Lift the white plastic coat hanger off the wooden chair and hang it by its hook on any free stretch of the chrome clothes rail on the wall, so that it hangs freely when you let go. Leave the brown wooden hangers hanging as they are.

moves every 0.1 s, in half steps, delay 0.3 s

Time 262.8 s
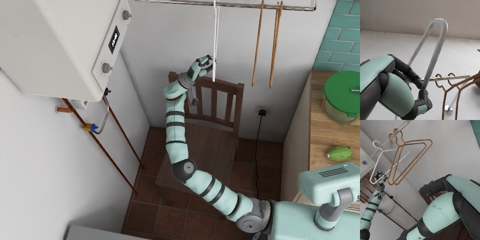C560 R619734371404521483486515598081t513490603i518589604m503590605e704784347 L505738441591497540505600496000t515470590i516455592m505463553e473781355

L503510506i504518485
L503510506
L503510504
L503510504
L502510502
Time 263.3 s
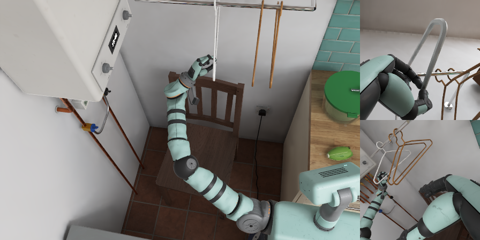C560 R619734371404521483486515598081t513490603i518589604m503590605e704784347 L505742444591497541505600496000t515470590i516455592m505463553e474781358

L502512500
L502510498
L502508496
hold
hold
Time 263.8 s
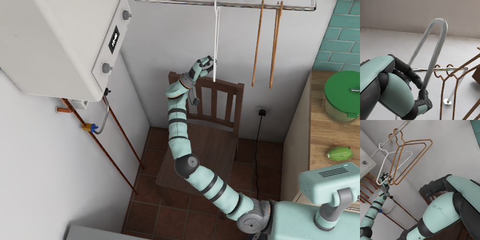C560 R619734371404521483486515598081t513490603i518589604m503590605e704784347 L505746446591497541505600496000t515470590i516455592m505463553e474781359

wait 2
Lt501490495i502510493
Lt500501500i500501500
Li500499500
Lt500502500i500498500
Lt500502500i500498500
Lt500503500i500498500
Lt500508500i499491499m500501503
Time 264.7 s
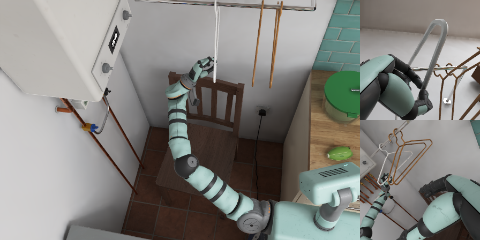C560 R619734371404521483486515598081t513490603i518589604m503590605e704784347 L506747446591497541505600496001t515471591i516452592m505463553e474782358

Lt499510500i498487499m500500505
Lt499508501m500500505
Lt499504500i499495500m500500505
Lm500500505
hold
L491498493t499505500i499495500m500500502
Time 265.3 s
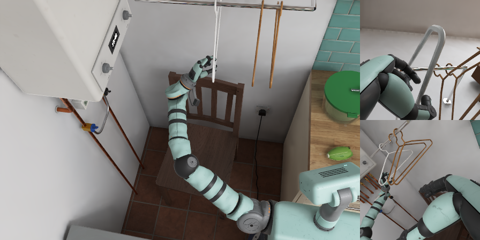C560 R619734371404521483486515598081t513490603i518589604m503590605e704784347 L506747446591497541505600496017t514481591i514440591m505463558e474782358

L473500487t499507500i499493500
L454506476
L442514465
L435524450
L435534438
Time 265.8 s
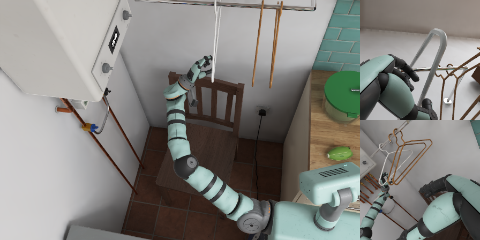C560 R619734371404521483486515598081t513490603i518589604m503590605e704784347 L501747445591497541505600496025t513487591i513434592m505463562e472783357

L440544426e444586445
L447550419e451594440
L457548418
L467544422
L477540427
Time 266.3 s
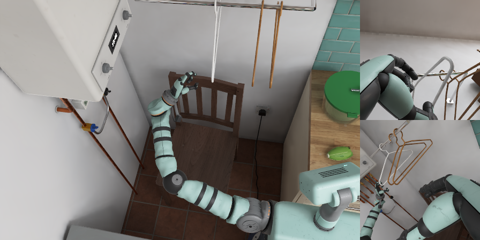C560 R619734371404521483486515598081t513490603i518589604m503590605e704784347 L484757430591497541505600496028t513489591i513433591m505463562e458803343

L484534436
L488526446
L491518455
L496510467
L500504484
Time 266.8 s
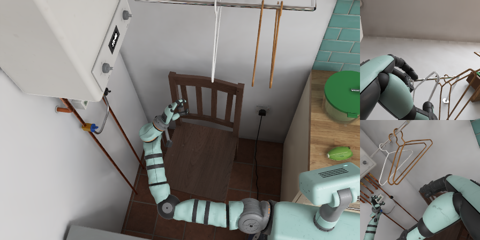C560 R619734371404521483486515598081t513490603i518589604m503590605e704784347 L476769411591497542505600496028t513489591i513433591m505463562e454819328

hold
hold
hold
hold
hold
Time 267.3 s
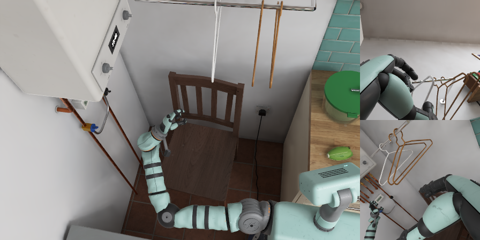C560 R619734371404521483486515598081t513490603i518589604m503590605e704784347 L475772406591497541505600496028t513489591i513433591m505463562e454821324

hold
hold
hold
hold
hold
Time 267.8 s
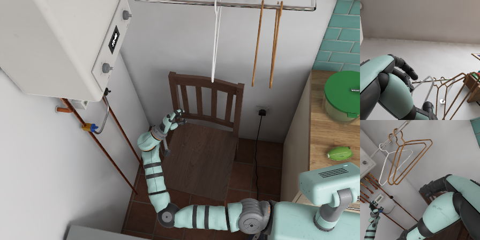C560 R619734371404521483486515598081t513490603i518589604m503590605e704784347 L475772406591497541505600496028t513489591i513433591m505463562e454821324

hold
hold
hold
hold
hold
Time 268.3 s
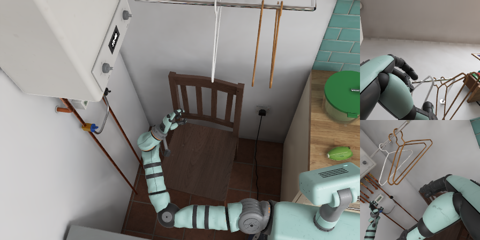C560 R619734371404521483486515598081t513490603i518589604m503590605e704784347 L475772406591497541505600496028t513489591i513433591m505463562e454821325

done
